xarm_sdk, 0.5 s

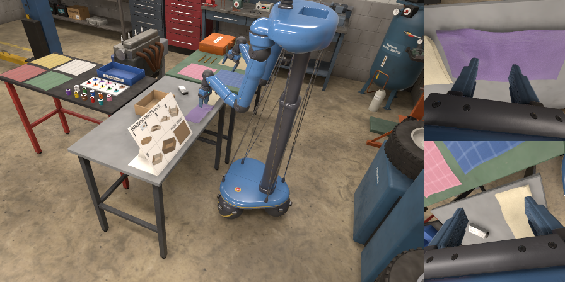R 428 -335 195, 36 0 -93, -91 24 -35, 94. L 448 73 66, 10 1 -99, 23 97 4, 51. Base. Camera -237 1626 1093, 28 -73 -62, -91 -40 6
right.set_servo_cartesian([428.5, -335.1, 195.4, -159.7, 5.0, -103.3])
right.set_gripper_position(846)
left.set_servo_cartesian([448.3, 73.4, 66.3, 177.9, 5.6, 166.8])
left.set_gripper_position(461)
base.move(0.0, 0.0, 0.0)

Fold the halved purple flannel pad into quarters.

right.set_servo_cartesian([428.5, -334.9, 195.5, -159.7, 4.9, -103.3])
left.set_servo_cartesian([464.2, 101.1, 39.0, 180.2, 0.8, 178.1])
base.move(0.0, 0.1, 0.0)
